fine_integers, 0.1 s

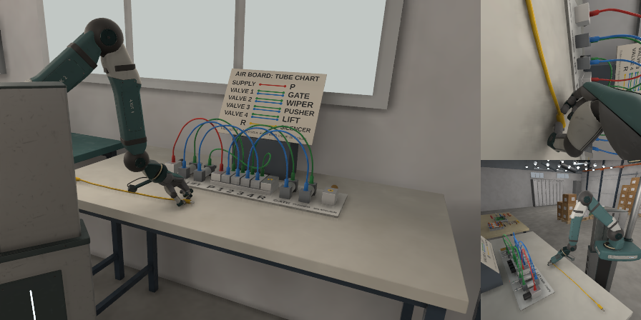R 60 -476 0, -47 -42 -78, 67 -75 0, 10, tips 17 29 106, 18 64 107, 6 44 74. Base. Camera -994 -32 502, 82 -50 -29, -51 -86 4
6015,-47579,35,25776,9845,-9043,960,1702,2941,10605,1762,6430,10732,649,4371,7405,0,0,0

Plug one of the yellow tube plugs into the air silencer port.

5987,-47503,-74,25782,9884,-9020,264,1801,3432,10653,1862,6027,10829,647,4380,7425,8,1,5
